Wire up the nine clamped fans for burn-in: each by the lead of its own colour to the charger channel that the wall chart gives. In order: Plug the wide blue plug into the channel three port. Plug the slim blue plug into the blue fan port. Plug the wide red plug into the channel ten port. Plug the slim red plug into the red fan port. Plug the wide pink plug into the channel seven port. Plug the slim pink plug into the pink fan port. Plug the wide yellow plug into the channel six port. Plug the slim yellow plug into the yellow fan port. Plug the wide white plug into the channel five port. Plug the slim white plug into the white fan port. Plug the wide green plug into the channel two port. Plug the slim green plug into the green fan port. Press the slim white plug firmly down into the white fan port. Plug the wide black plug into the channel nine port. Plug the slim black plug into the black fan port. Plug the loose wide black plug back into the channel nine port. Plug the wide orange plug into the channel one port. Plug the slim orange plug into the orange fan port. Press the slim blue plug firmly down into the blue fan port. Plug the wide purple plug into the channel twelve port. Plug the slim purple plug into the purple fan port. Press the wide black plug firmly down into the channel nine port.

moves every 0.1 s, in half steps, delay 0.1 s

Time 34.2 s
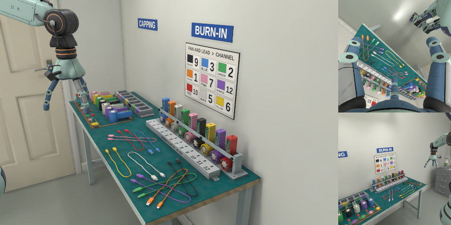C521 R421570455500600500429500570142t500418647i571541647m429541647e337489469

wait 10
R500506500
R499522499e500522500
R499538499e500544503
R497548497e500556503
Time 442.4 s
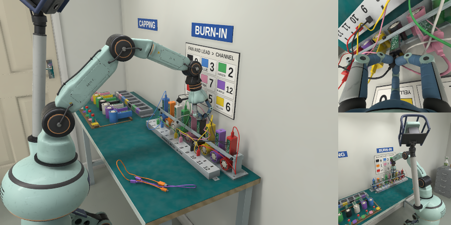C521 R538625557523597496551492586008t500488633i508505629m491509634e449536525

R500504508473502506500
R500504508476502506500
R500504508486500508500
R497504508495500510500
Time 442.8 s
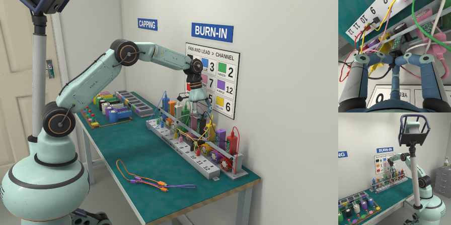C521 R538625557519596478552509585007t500488633i508505629m491509634e452542531

R497504508505500509500
R498504507511500509500
R498504507514500509500
R498504504512500508500
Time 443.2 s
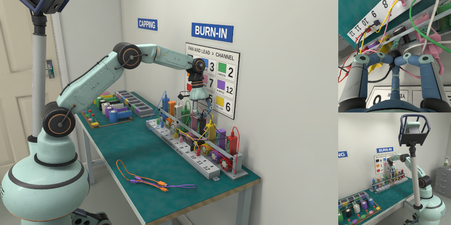C521 R537625559513597480551511585007t500487633i507505629m491509634e454545531

hold
R501502501504500502500
hold
R500502500
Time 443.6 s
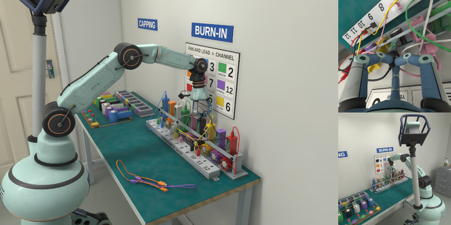C521 R537625559509599486551507586007t500487633i508505629m491509634e455545530

hold
hold
R500496500t500507496m509493493
R500490500
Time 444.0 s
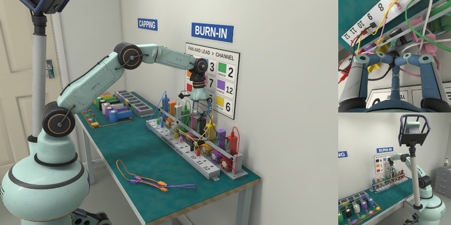C521 R537625559509599487551507586007t500487633i508505629m491509634e455545530

R502488493506500489500t500506496
R502492487515500478500t500505497i500499500m506492495
R499492484517500477500i499499500
R500494489514500479500t500506496i499499499m508491493
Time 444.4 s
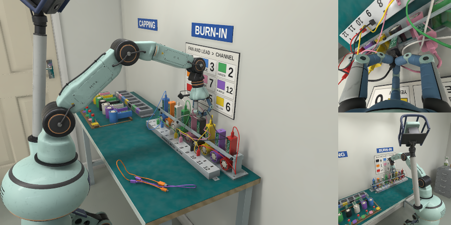C521 R537623558517598491551499586007t500488633i508505629m491510634e451539527

Ri499499500m507491494
Rt500505497
R501498499m506492495
hold
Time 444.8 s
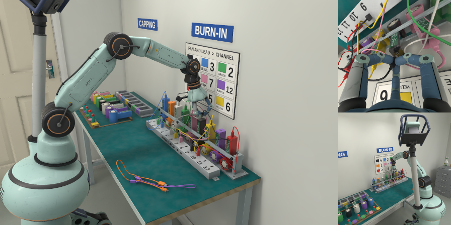C521 R538622557526597497550489586007t500488633i508505629m491509634e447533524

hold
hold
R500508503507500505500
R501516504511498509500
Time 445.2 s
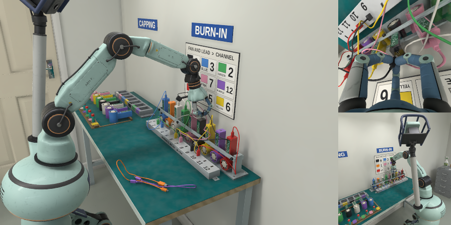C521 R538622557526597497550489586007t500488633i508505630m491509634e447533524

R504516502508498506500i500500499
R506512500i501500500
R501506499500500503500
R500504500498500504500i499500501m507492494
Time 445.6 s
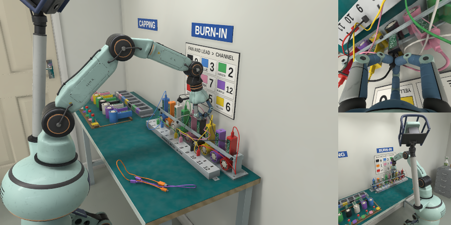C521 R538625557522597503550486585007t500488633i508505629m491509634e449535524

R500504500497500506500t500506496i498499499m508491493
R497504500497500506500t500507496
hold
hold
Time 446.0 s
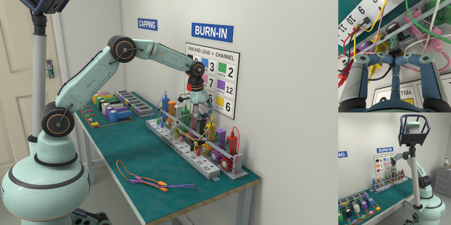C521 R538625557519598501551489586007t500488633i508505629m491509634e450537524

R498504504486502502500
R498504507472502504500
R498502510470502506500
R500502508477502508500
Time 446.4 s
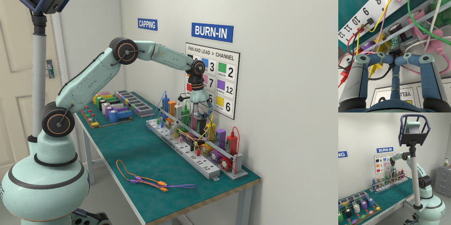C521 R538625557517598491552499586007t500488633i508505629m491509634e452540527

R498504510486500508500
R498504510493500507500
R497504508500500506500
R497504508505500506500
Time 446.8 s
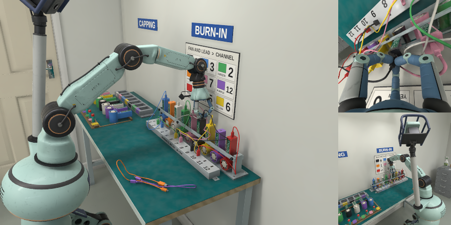C521 R538625558512597480552511585007t500488633i508504629m491509634e455546531

R495504507508500506500
R497504506507500505500
R497504506506500503500
hold
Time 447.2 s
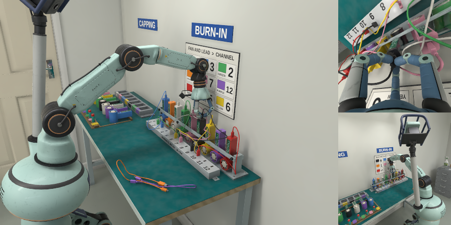C521 R537624559508598484551509585007t500487633i507504629m491509634e456546531

R498506504
hold
hold
hold
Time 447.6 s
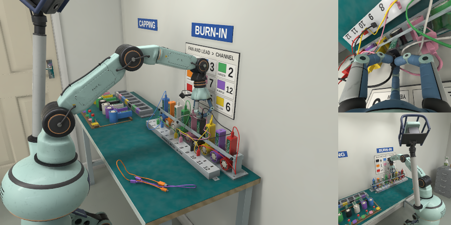C521 R537624559508599486551508585007t500487634i507504629m491509634e456546530

hold
R500506503
R500508503t500510494i496498498m512489490
R500508503500496500500t500511493i494497496m514488488
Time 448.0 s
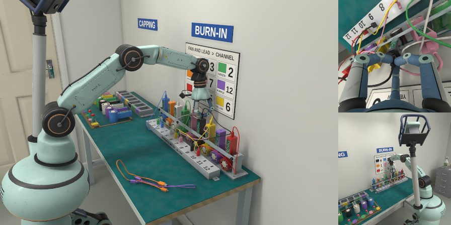C521 R537624559508599486551508585007t500487634i507504629m491509634e456546530

R500508503500492500500t500511492
R498510504500496500500
R497510503500506500500
R497510503500512500500
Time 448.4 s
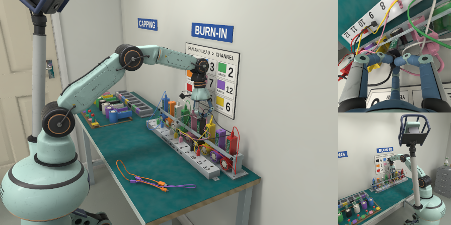C521 R538625559509599486549508587007t500487633i507504628m490509634e456546530

R497512503500514503500
R497512503500506503500
R498512504500494500500
R498512504500492500500
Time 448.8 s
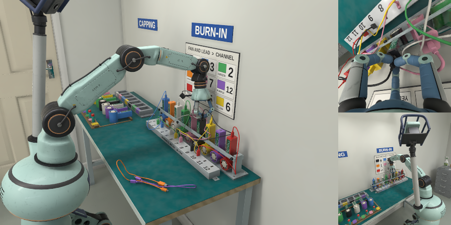C521 R538625559507599485554509583006t500487633i506504628m490509634e457547531

hold
hold
hold
hold
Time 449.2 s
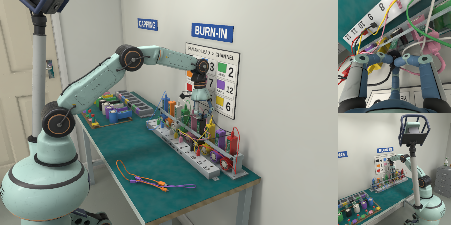C521 R538625559508599485552509585006t500487633i506504627m490509634e456547530

R498512504500496500500t500513492i494496496m517487486
R500512506500494500500t500517488i490493492m521485480
R500514506i489493491m522485479
R497516506
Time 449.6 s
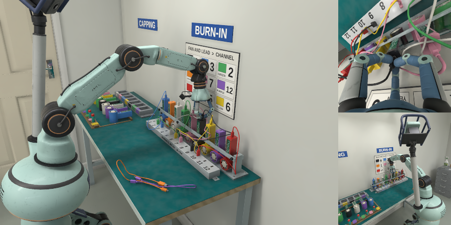C521 R538626559509599485550508586006t500487633i505504627m490508634e456546530

R497516506500506503500m522485479
R497516506500512503500
R497516506501506501500
R497514506500496500500i491494494
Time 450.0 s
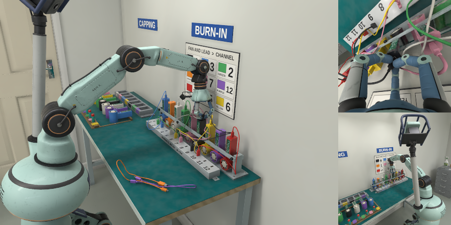C521 R538626558507599485554509584004t500487634i503502625m490508634e457547531

hold
R495506510i497498499
R495504510501500501500t500512491i502501504m516488486
Rt500503496i511506510m504495494
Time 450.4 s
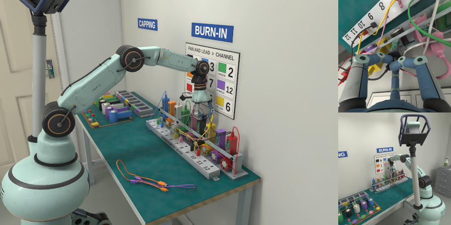C521 R538627558508599485552509585003t500487633i497499620m491508634e457547530

Rt500496499i517510512m495500498
Rt500495499i517510511m494501498
Rt500495500i512507506m494502500
Ri506503503
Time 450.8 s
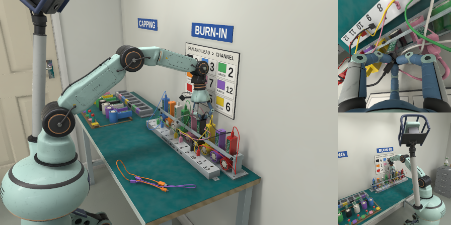C521 R537628560507599485552509585016t500483632i512507631m486508632e457547531

Rt500499500m499501500
Rt500501500i504502503
R501496499i505502503
R503488494m501499500
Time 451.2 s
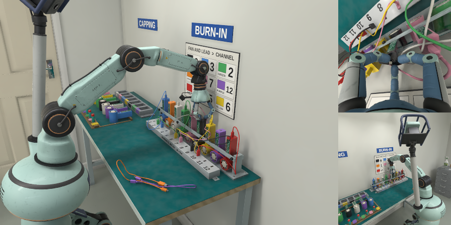C521 R537627559507599486552509585020t500481632i514508631m484509632e457547531

R506478492507498502500i504502502
R505470490515498505500t500505500i496498500m504498500
R505470490517498506500i494497499m504498500
R505476493513498505500t500504500m504498500
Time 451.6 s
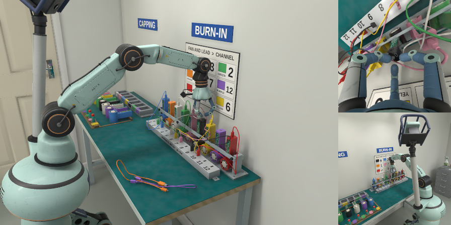C521 R538622558505600492551504586018t500485633i516509634m486508632e457546528

R503486497t500504500i494497499m504498500
R501496499501500501500t500504500i495497499m504498500
Rt500504500i495497499m504497500
R500502500t500504500i495497500m504497500
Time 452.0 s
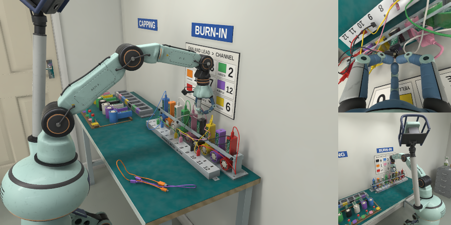C521 R539620557503600496550501586007t500489632i510506633m490506632e457545526

R497502503t500504500i496498500m504497500
R495502507t500505500i496498500m504498500
R495504507t500503498i497498497m504498497
R497506506t500503498i496497497m505497497
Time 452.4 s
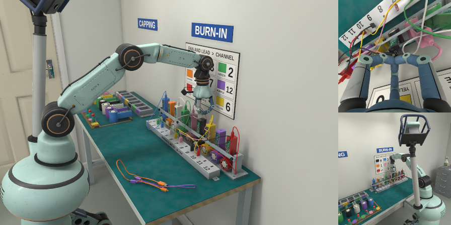C521 R538620558503600496551501586000t500493634i507504634m493504634e457545527

R499506501t500503497i495497496
R500508500i495497497m505497497
R500510500
R501508499
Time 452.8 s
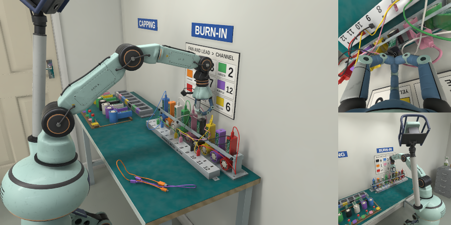C521 R538622559503600496551501586000t500493633i507504633m493504634e457545527

R500506497
hold
R500500500
hold
hold
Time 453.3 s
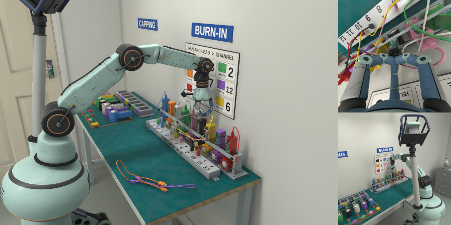C521 R538623558503600496551501586000t500493633i507504634m493504634e457545527

R501502499
R502502496
hold
hold
hold
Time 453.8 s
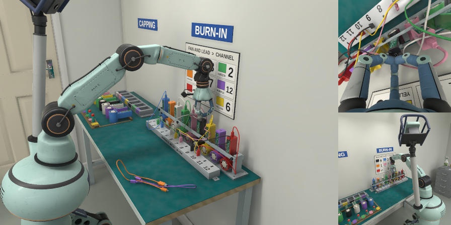C521 R538623558503600496551501586000t500493633i507504634m493504634e457545527

R498502504t500503498m504498497
R497504506
hold
hold
hold
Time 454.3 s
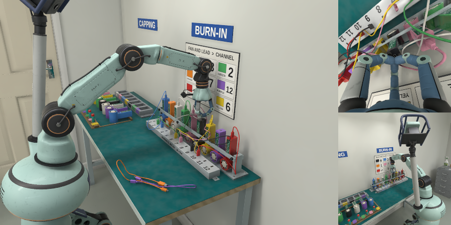C521 R538624558503600496551501586000t500493633i507504634m493504634e457545527

R501502499
R503502494
R503502494m504499497
Rt500502498
hold
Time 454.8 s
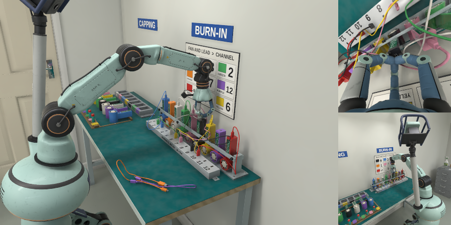C521 R538624558503600496551501586000t500493633i507504634m493504634e457546527

hold
R500496500
R500492500
R500484500
R501478499500502500500
R505474493501514501500t500499499i499499498m500501498
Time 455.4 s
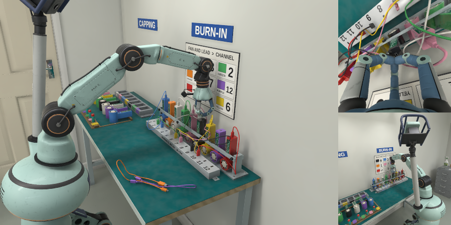C521 R538622558503600496551501586000t500493633i507504633m493504633e457545527

R506472486501528501500t500492500i506503499m494504499
R509482481501536501500t500487501i510506499m490507499
R511494479503542500500t500490500
R511502479501540501500
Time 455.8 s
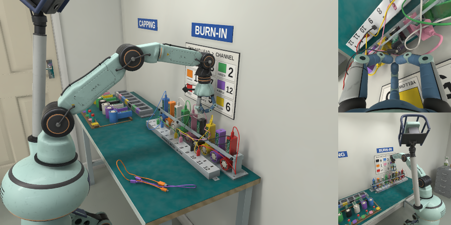C521 R539617556502600497562501578007t500488633i509505632m490506632e458545525

R508502482501534501500
R505502490500518500500m499500500
R503500497500506500500i501500500
hold
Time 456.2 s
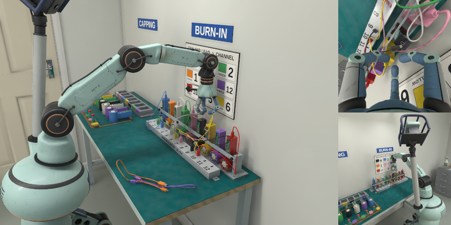C521 R541617551501600498581501559024t500480632i516510632m483511632e459546523

R500500500
R497502500
R487516507500506500500
R480528513500512500500
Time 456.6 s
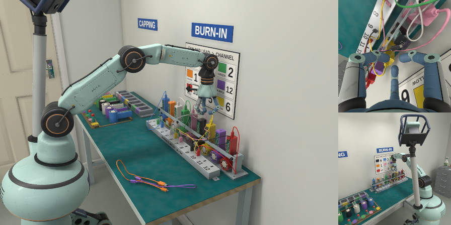C521 R541617551501600498581501558024t500480632i517510632m483510632e459546523

R484530509500510500500
R494524503
R500520500
R500518500
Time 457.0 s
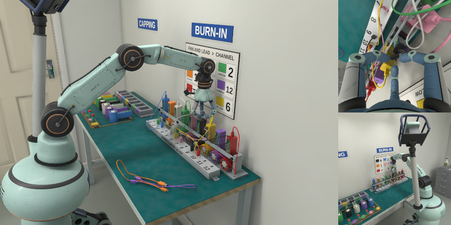C521 R538623553501600498585501553024t500480632i517510632m483510632e458545524

R500514500
R500512500
R500508500
R500506500
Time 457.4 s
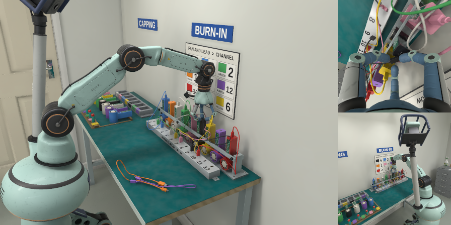C521 R538626553501600498585501553024t500480632i517510632m483510632e458546524

hold
hold
Ri501501502
hold
